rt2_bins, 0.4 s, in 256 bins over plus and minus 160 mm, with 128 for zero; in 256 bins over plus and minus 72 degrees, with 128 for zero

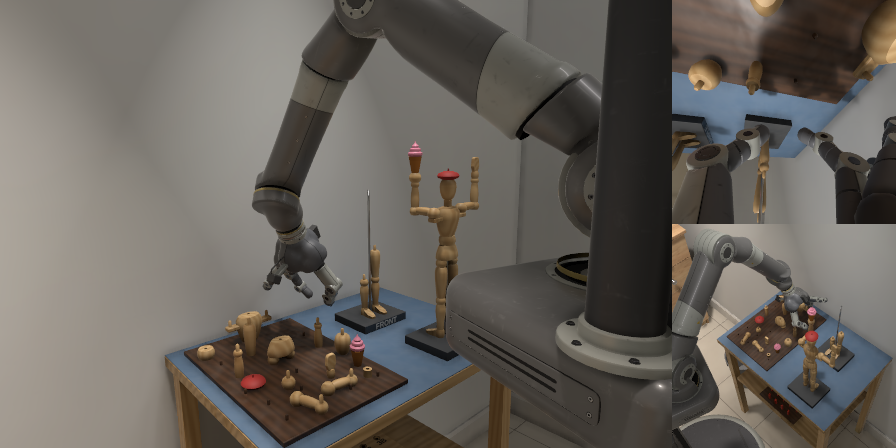R 653 155 109, 31 -37 -87, 85 52 8, 37, tips 0 -32 176, 30 125 157, 0 29 178, -30 123 159. Camera -278 472 454, 91 -36 -19, -37 -93 -3

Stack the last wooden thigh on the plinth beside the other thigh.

0 111 199 145 121 126 128 193 128 128 128 128 128 128 128 128 128 128 129 127
